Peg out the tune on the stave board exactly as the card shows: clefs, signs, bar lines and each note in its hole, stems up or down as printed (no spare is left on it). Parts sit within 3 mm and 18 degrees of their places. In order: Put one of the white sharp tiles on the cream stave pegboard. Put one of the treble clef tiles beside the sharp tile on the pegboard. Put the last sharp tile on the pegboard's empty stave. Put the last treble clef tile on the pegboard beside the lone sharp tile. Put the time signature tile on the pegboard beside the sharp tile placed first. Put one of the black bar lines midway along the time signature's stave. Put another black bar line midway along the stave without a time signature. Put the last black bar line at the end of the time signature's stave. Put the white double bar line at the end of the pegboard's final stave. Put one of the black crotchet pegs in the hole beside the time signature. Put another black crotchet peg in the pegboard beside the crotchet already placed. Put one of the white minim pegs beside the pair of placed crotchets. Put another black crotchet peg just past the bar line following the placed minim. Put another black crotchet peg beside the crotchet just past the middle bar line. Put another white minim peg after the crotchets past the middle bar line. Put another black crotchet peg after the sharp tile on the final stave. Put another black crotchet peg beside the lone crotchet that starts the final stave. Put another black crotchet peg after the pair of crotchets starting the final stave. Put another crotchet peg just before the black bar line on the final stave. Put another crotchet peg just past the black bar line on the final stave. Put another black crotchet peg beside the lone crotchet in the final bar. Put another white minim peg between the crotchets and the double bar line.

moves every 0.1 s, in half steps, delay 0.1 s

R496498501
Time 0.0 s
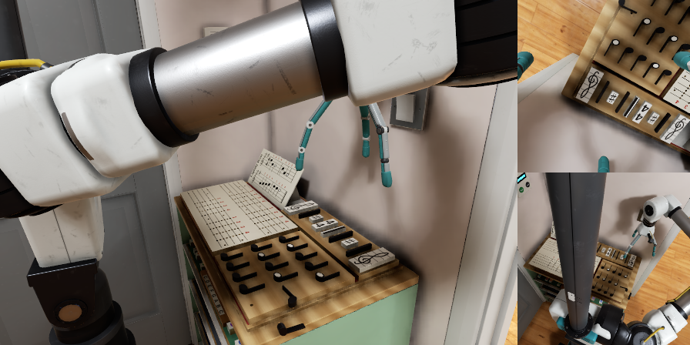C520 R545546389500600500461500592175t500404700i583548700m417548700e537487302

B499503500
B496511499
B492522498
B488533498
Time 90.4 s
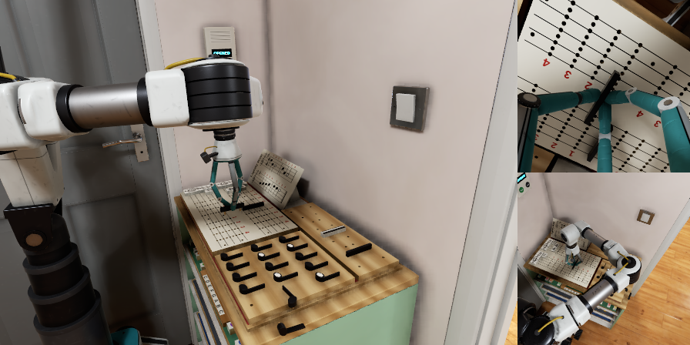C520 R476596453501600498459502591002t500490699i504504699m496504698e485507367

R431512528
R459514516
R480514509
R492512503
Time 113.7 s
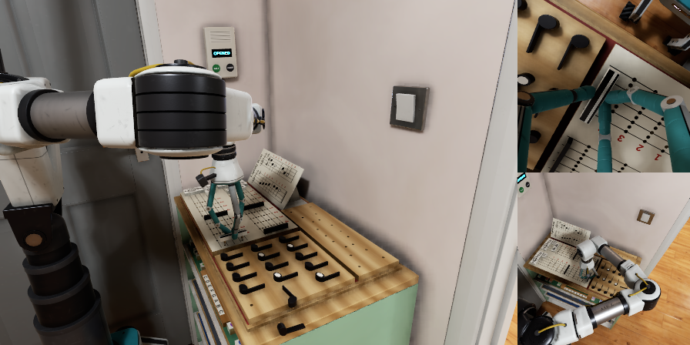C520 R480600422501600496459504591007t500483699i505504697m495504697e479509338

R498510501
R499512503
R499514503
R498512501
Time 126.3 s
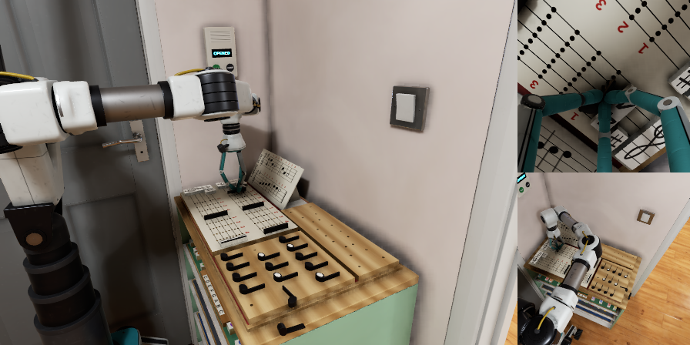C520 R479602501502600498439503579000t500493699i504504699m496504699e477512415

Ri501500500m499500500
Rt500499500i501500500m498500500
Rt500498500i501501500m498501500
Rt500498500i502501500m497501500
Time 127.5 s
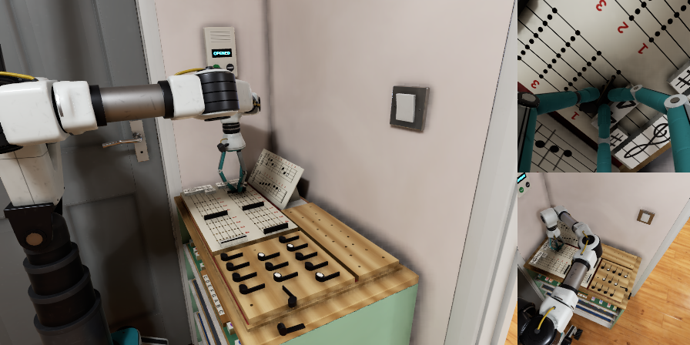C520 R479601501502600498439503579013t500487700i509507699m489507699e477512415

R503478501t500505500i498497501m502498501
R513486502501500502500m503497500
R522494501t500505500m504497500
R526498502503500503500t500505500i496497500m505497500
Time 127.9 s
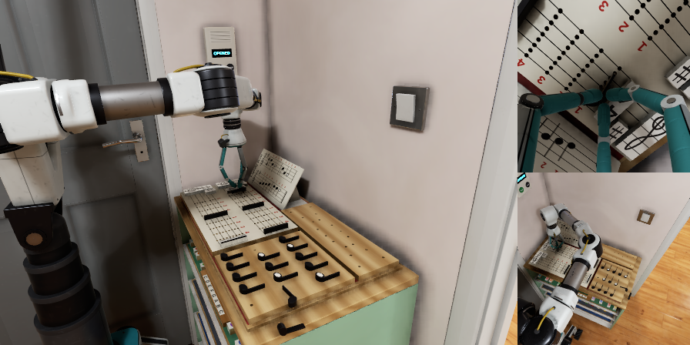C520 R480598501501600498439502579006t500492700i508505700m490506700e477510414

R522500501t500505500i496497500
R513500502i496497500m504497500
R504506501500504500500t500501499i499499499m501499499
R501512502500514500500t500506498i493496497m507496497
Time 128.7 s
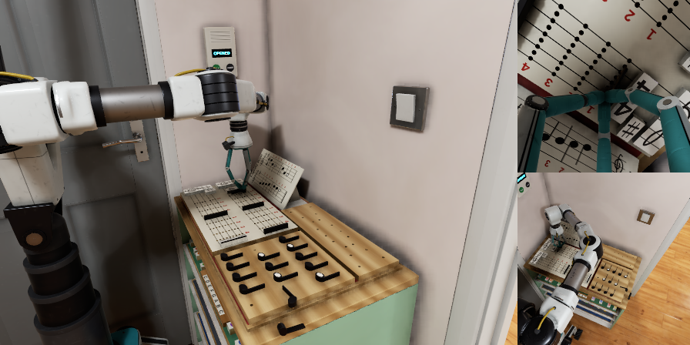C520 R484601501500600500450500587000t500496699i505504700m495504699e478512414

R498516501499514498500m519488491
hold
R498514501
Rt500516494
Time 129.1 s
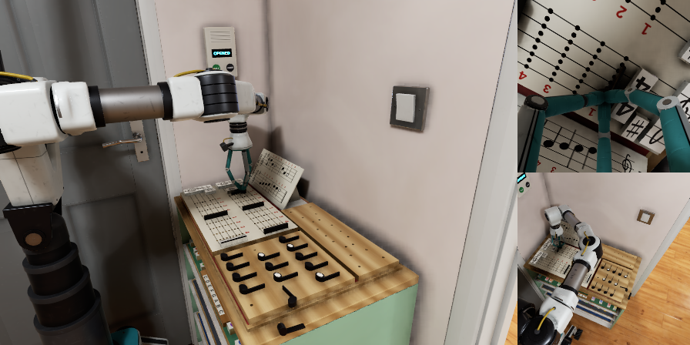C520 R484601501500600500457500591000t500497699i504503699m496503699e477513414

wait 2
R498504501
R495496498500498500500
R485492488500488500500
R473490476500476500500i481488491
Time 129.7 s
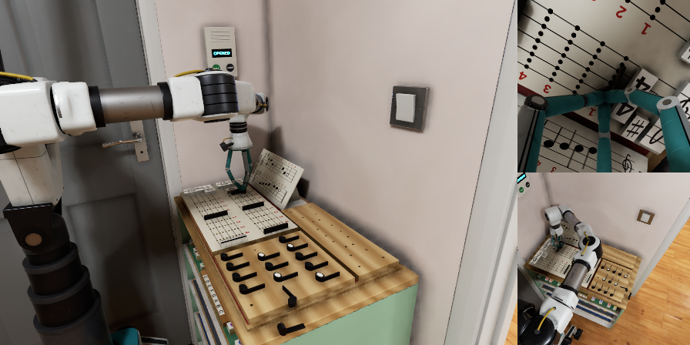C520 R484601501500600500457500590000t500497699i504503699m496503699e477512414

R464488468500466500500
R463494466500464500500
R473504476500474500500
R485512488
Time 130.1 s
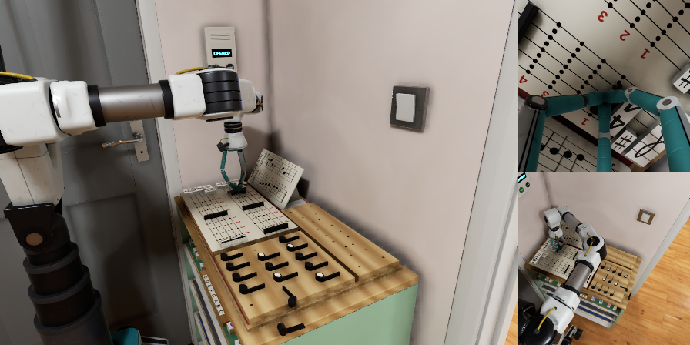C520 R479600497500600500443500582000t500497699i504503699m496503699e479511409

R492518496
R496518501498502501500
R495514504498514501500t500512495i485490493m515491493
R492506507500526500500t500504498i495497498m504497498
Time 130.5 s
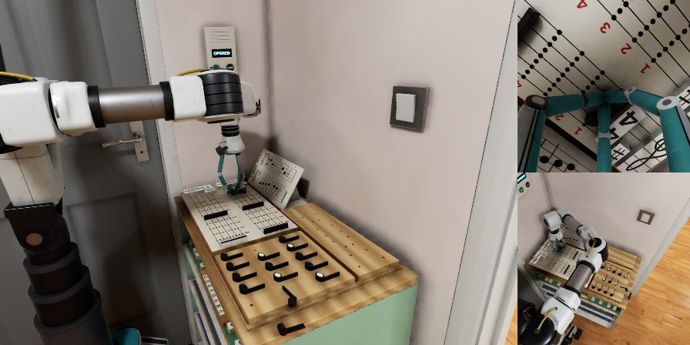C520 R478603495500600500439500579000t500497699i504503699m496503699e480512408

R491500510500536500500
R491498511500538500500
R493498509500528500500t500504499
Rm505498498
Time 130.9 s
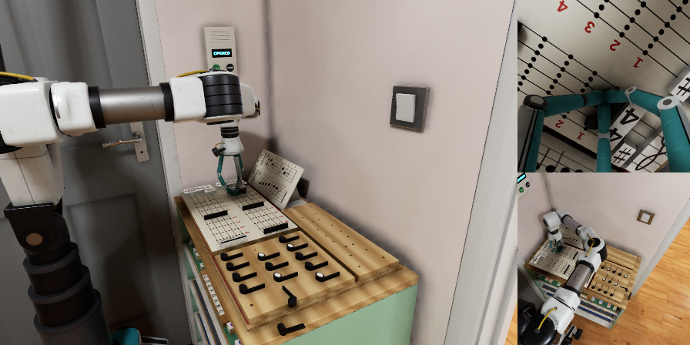C520 R477604496500600500454500589000t500496699i505504699m495503699e479513409

hold
Ri495497498
hold
hold
R498494501
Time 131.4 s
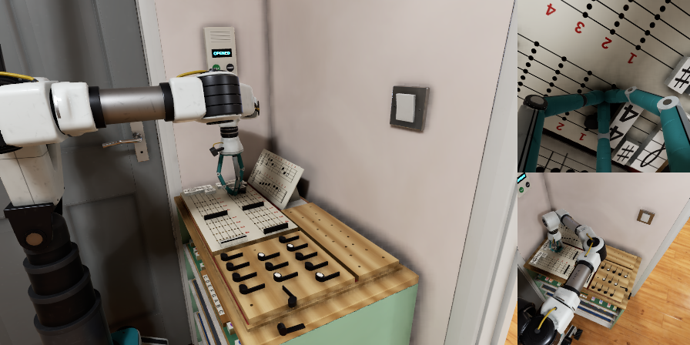C520 R476604497500600500459500591000t500495699i505504699m494503699e479513410

R498490501
R498482501t500501499i498499499m502499499
R498478501t500494500i504502500m497502500
R499474498499496498500t500490500i507504500m493504500
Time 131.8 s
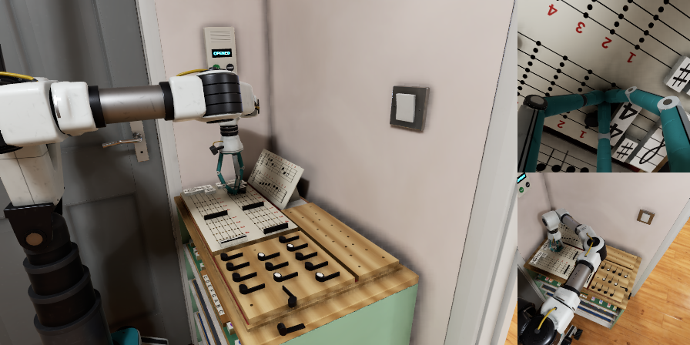C520 R476602497500600500459500591000t500495699i505504700m494504699e479512410

R502474493499490498500t500495500i503502500m497501500
R510478475500470500500t500494500i506503500m495503500
R520482455500448500500t500497500i503502500
R535490429500418500500
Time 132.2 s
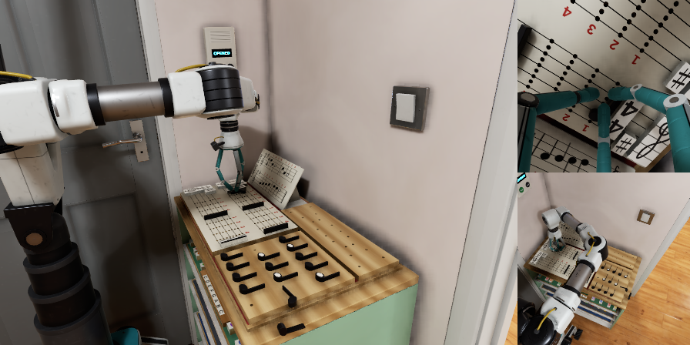C520 R478598495500600500450500587014t500486699i511507699m489507699e480510408

R546494408500392500500i501500500
R556496394498374501500t500501500i500499500m500499500
R560498386498366501500e518496394
R559498384498362501500
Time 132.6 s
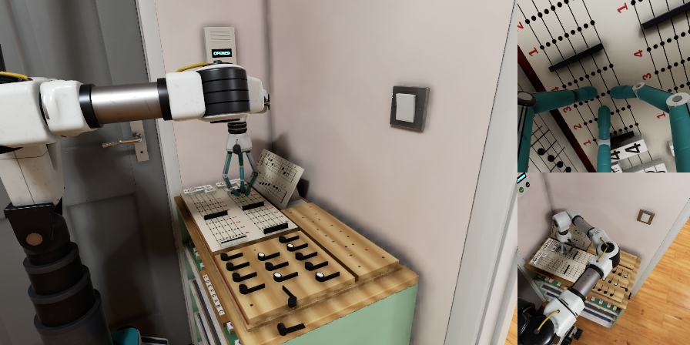C520 R486598479500600500409500541018t500485699i513508699m487508699e484509393

R559498382500360500500
R559498382500360500500
R561498382500360500500
R559496384498360501500
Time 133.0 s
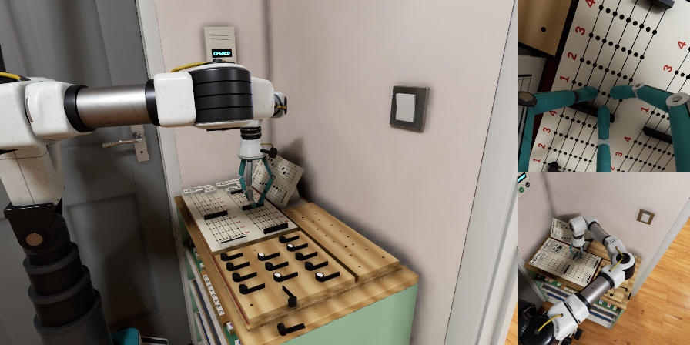C520 R497598459500600500408500462017t500485699i513508699m487507699e486509374

R559496384497360499500
R559498384499360498500
R559502384500362500500e481502407
R555504390500368500500
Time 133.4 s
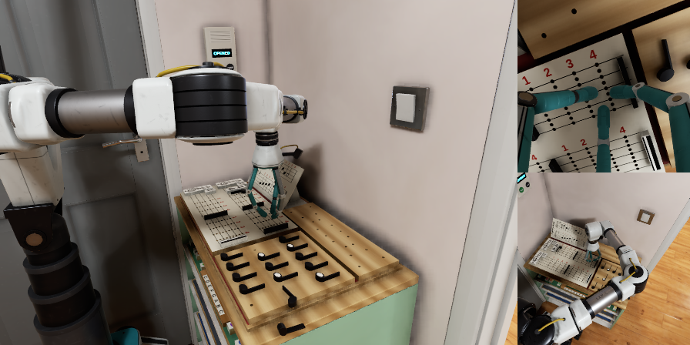C520 R508598439500600500465500406017t500485699i513508699m487507699e484510356

R550504400498380501500
R539506423499406498500
R526506447499432498500
R513506470499460498500
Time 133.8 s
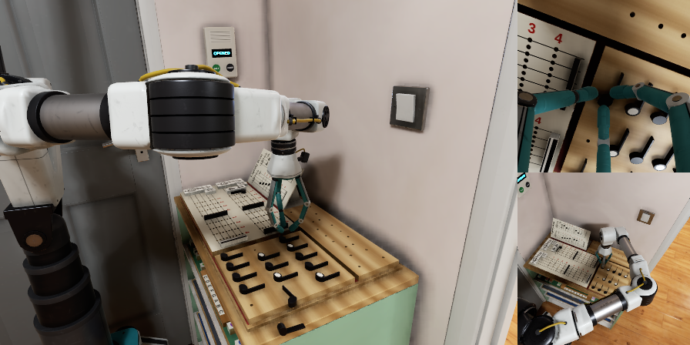C520 R516599422500600500529500404017t500485699i513508699m487507699e481510343

R506502487
R501500497
hold
hold
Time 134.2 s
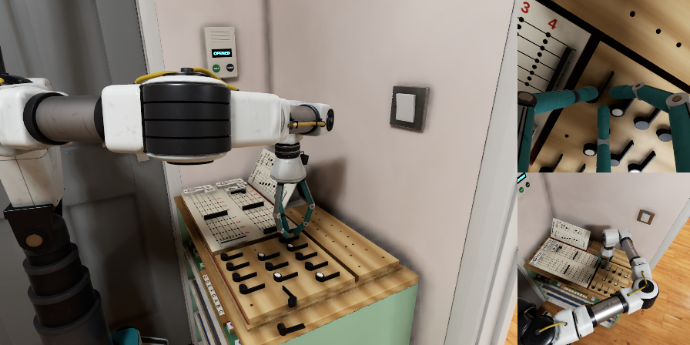C520 R518600420500600500541500409017t500485699i513508699m487507699e480511340

R498506501
R498514501
R497522499
R498524501
R498520501
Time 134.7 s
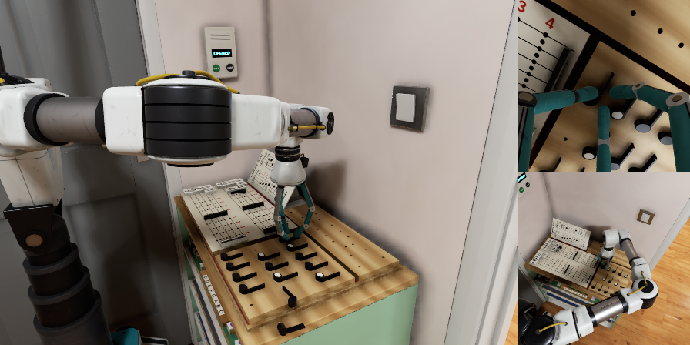C520 R518602419500600500541500409017t500485699i513508699m487507699e480512341

R498514501
hold
R496502501500500500500
hold
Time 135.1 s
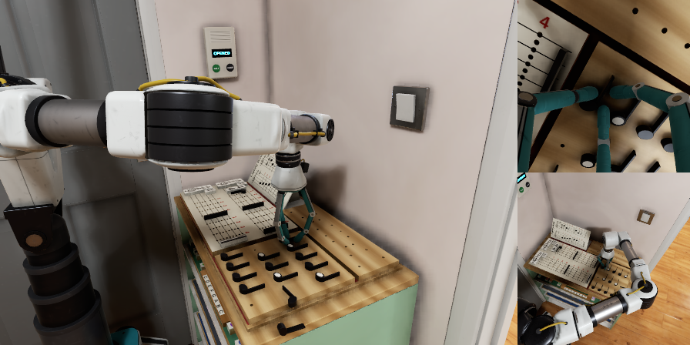C520 R518605419500600500541500409017t500485699i513508699m487507699e480513341

Rt500504500i496498500m503498500
hold
Rt500505500m503498500
Rt500505500i495497500m503498501
Rm503498501
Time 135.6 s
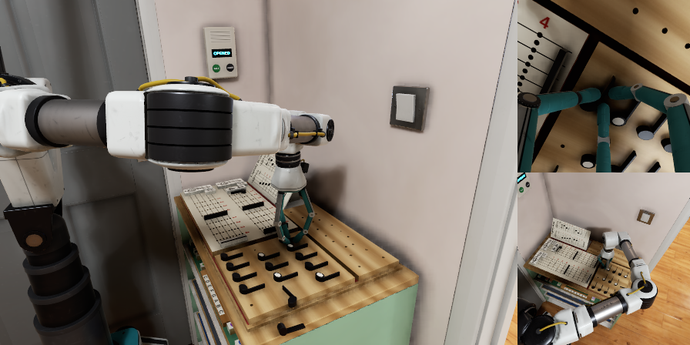C520 R518605419500600500541500409011t500489699i511507700m490505699e480513341

Rt500500501m504498500
Rt500499500i494496500m501500500
Ri494496499
Ri494496499
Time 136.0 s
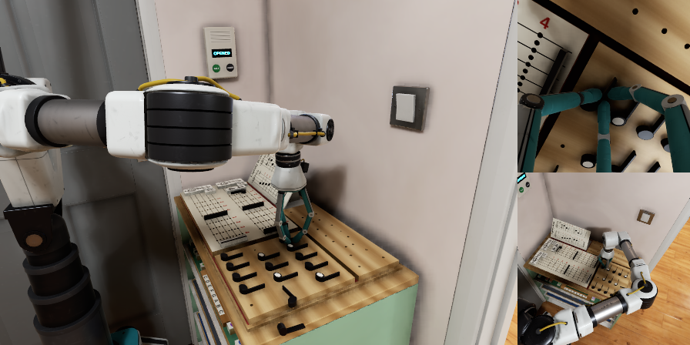C520 R518605419501600500541500409007t500490700i510506701m493505700e480513341

Rt500502499i497498498m501499499
Rt500508497i491494496m509495496
Rt500513495i484491493m515491493
Rt500516494i481488491m519488491
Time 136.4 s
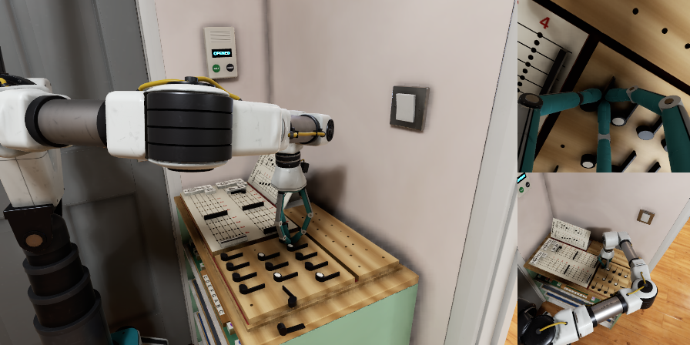C520 R518605419500600500541500409003t500491699i506504699m494504699e480513341

Rm517489492
R498496501
R500492500
R500484500
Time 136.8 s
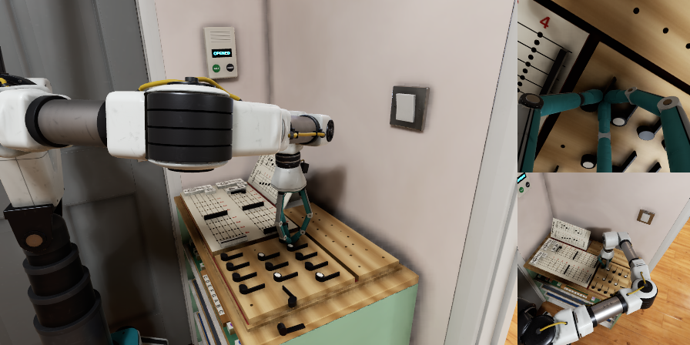C520 R518605419500600500541500409000t500492699i504504699m496503698e480514341

R500474500
R498464501
R498458501
R499464503
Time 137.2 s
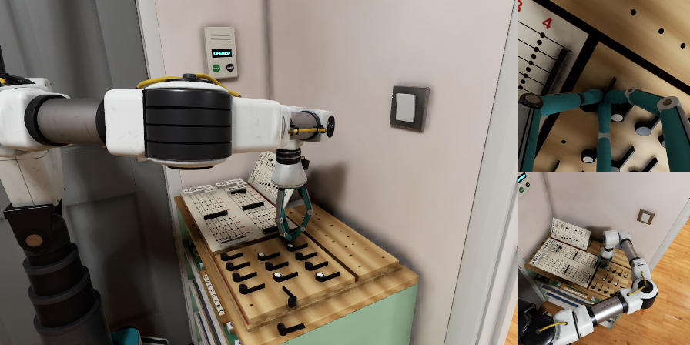C520 R518602419500600500541500409000t500492699i504503699m496503698e480512341

R499476503
hold
hold
hold
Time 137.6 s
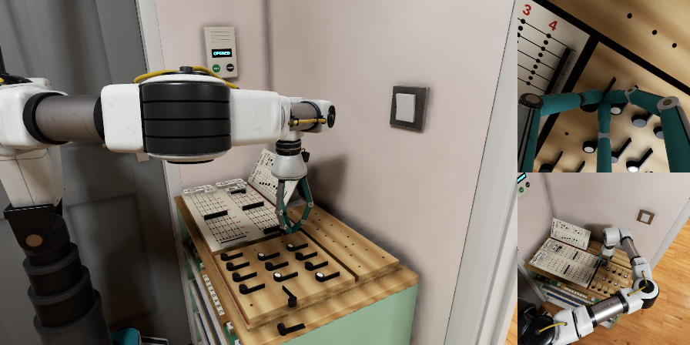C520 R518598419500600500541500409000t500492699i504503699m496503698e480511340

R495496504500504500500
R491496511500512500500
R483492529500534500500e507494519
R472490548498556501500e512492534
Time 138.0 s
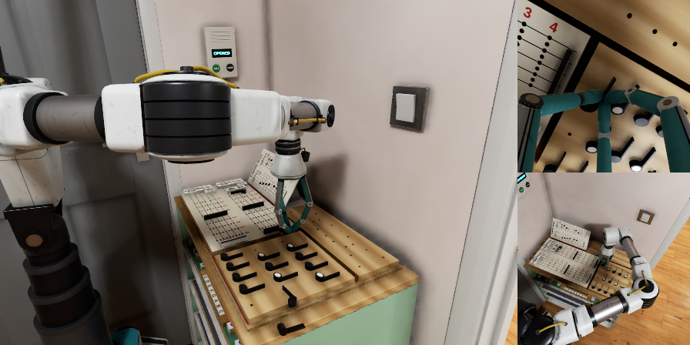C520 R518598420500600500537500407000t500492699i504503699m496503698e480511341

R460490573498586501500e516488552
R451490591498608501500
R445490604499622498500
R440492608499630498500
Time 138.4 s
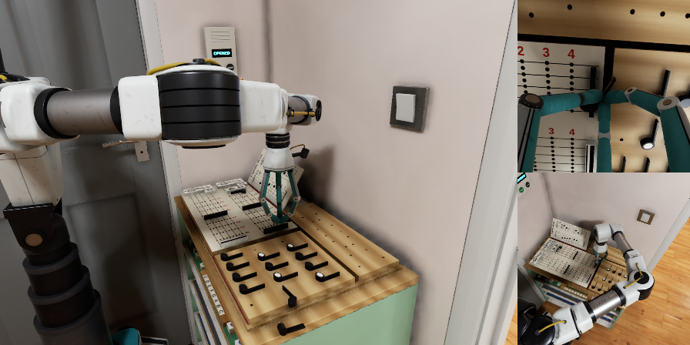C520 R511596433500600499487499401000t500492699i504503699m496503698e482509349

R439496610499634498500
R439496610500636500500
R439498610500636500500e510498596
R439498610500634500500
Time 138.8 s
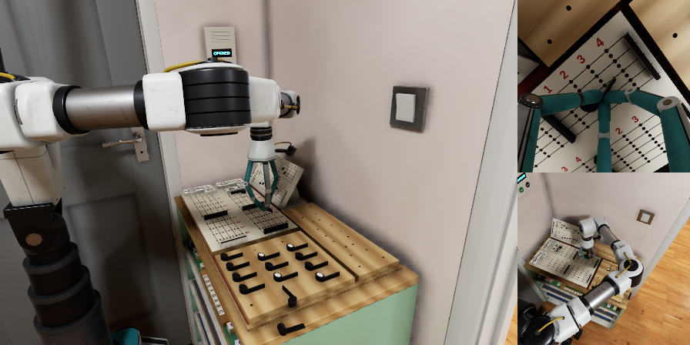C520 R501596451500600499421499439000t500492699i504503699m496503698e485508364

R439498610499634498500
R439496610497634499500
R439498610497636499500
R439498610499634498500
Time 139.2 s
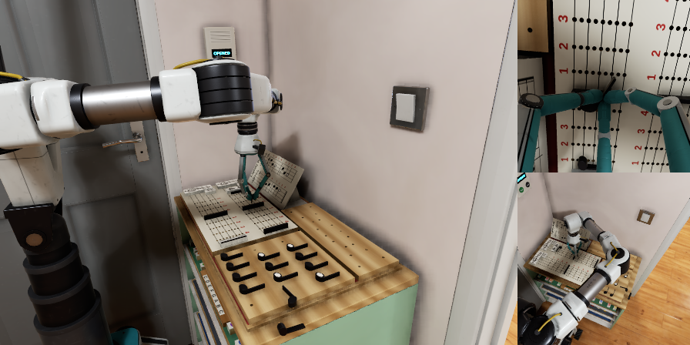C520 R491596470499600498401499512000t500492699i504503699m496503698e485507381

R441500605499628498500
R447502597499618498500
R457508576499596498500e480502577
R468512555499572498500
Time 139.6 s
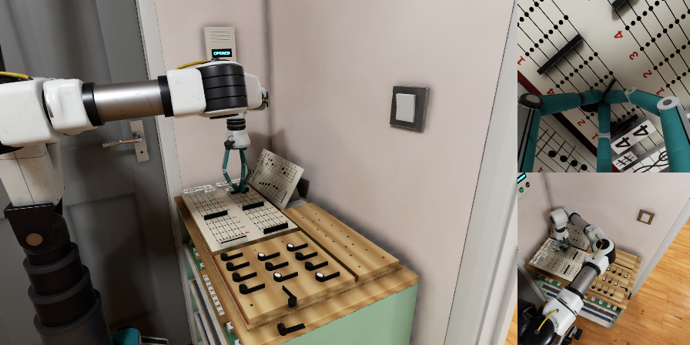C520 R482596487499600498435501576000t500492699i504503699m496503698e483508399

R481514532500542500500
R491514516502522499500
R496512506
R496508501
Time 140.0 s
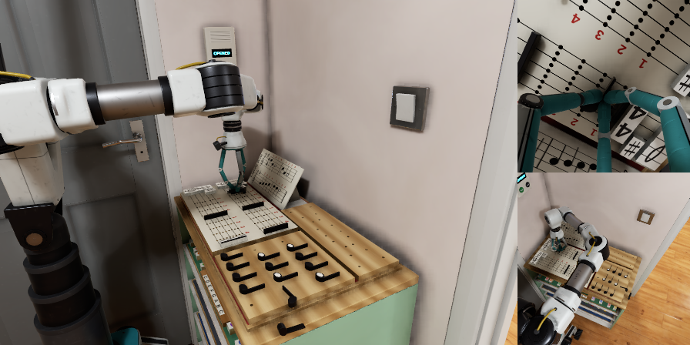C520 R479599493499600498456501590000t500492699i504503699m496503698e480508407

hold
hold
R498500501
hold
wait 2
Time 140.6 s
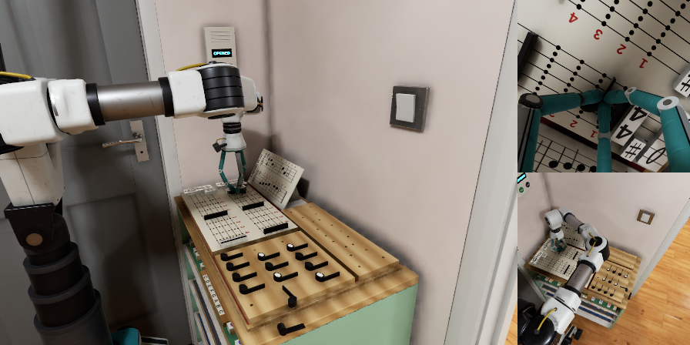C520 R479600493499600499456501590000t500492699i504503699m496503698e480509407

hold
R496502499
R496504499
R497508499
R498510501
R500514500
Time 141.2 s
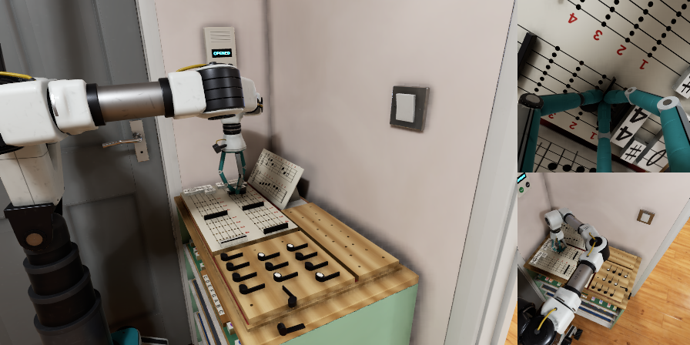C520 R479601493499600499456501590000t500492699i504503699m496503698e480510407

hold
hold
R498500501
hold
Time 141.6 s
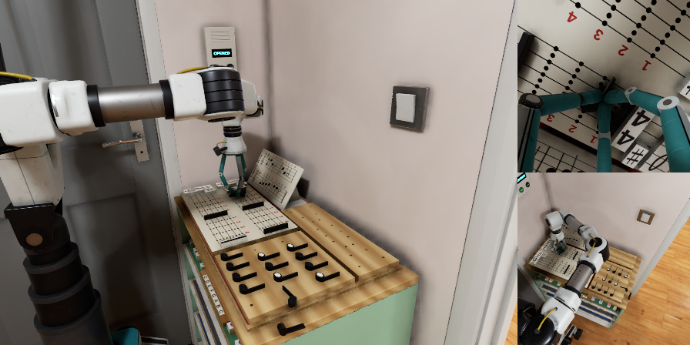C520 R479603493499600499456501590000t500492699i504503699m496503698e480511407

hold
R498498501498500501500t500507497i491494496m509495496
Rt500499500i500500501m500500501
Ri501500500m499500500
Rt500499500i501501500m499501500
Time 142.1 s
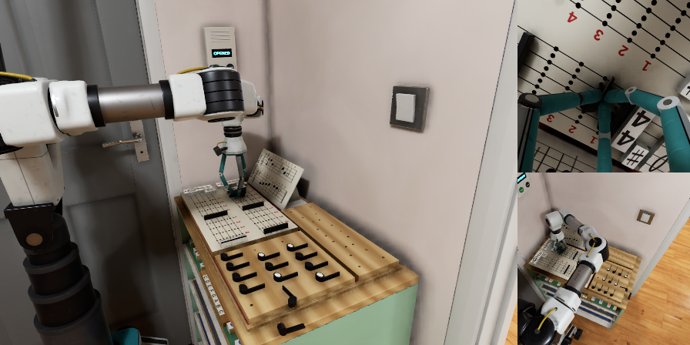C520 R479603493498600498456501590002t500491699i505504700m495504699e480511407

Rt500499500i501501499m498501499
Rt500498500i502501500m498501500
Rt500498500i502501500m498501500
Ri503501500m498501500
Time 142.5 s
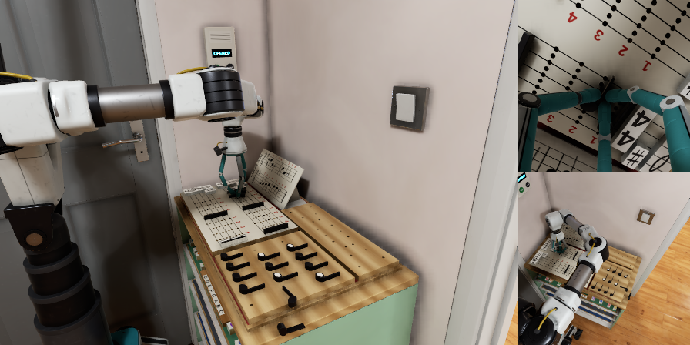C520 R479603493498600498456501590006t500489699i507505699m493505699e480511407

Ri503501500m497501500
Ri503501500
R498494501
R498486501
